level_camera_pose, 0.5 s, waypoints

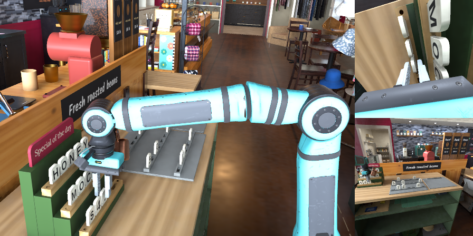R -183 547 810, -1 100 0, -98 -1 19, 20. Base. Camera 624, 2 36 93, 100 -5 0
R454637453499600500402499519020 B500500500

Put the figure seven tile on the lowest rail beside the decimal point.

R455632453
